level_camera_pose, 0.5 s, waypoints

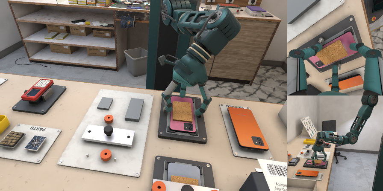R 136 365 448, 0 100 0, 93 0 38, 84, tips 0 -48 152, 46 26 152, -43 25 152. Base. Camera 1208, 2 60 80, 100 -3 0
R534591362500600500593500538084t500500500i500500500m500500500 B500500500

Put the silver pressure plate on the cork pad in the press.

R517579353500600500586500552081i497498500
